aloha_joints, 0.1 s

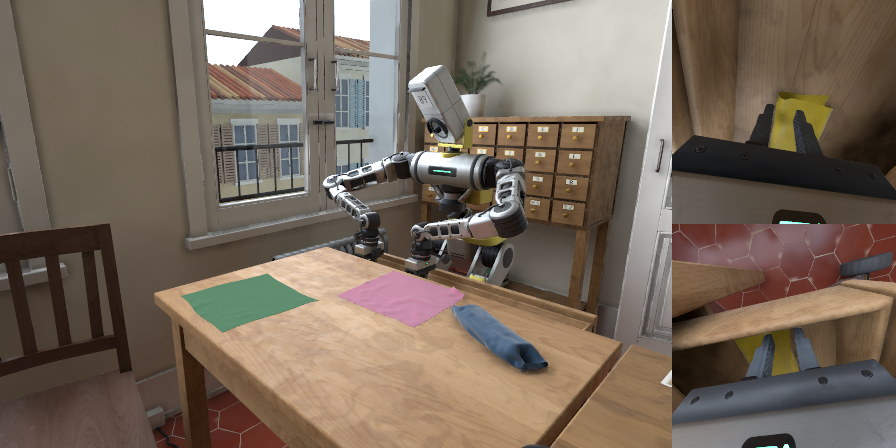R joints 67 46 -102 120 60 -74 -11, 324 -157 643, 2 0 -100, -100 0 -2, 28. L joints 72 29 -107 114 63 -74 2, 320 72 644, 2 0 -100, 100 1 2, 28. Torso joints 274. Base. Camera 1414 860 1210, -65 -72 -24, -74 67 -1
[1.255, 0.501, -1.864, 1.989, 1.105, -1.293, 0.032, 0.26, 1.170, 0.807, -1.774, 2.087, 1.051, -1.294, -0.189, 0.26, 0.274, 0.000, 0.000, 0.000]

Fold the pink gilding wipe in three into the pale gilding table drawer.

[1.323, 0.514, -1.813, 2.041, 1.207, -1.353, 0.029, 0.26, 1.237, 0.826, -1.726, 2.143, 1.154, -1.371, -0.195, 0.26, 0.274, 0.000, 0.000, 0.000]
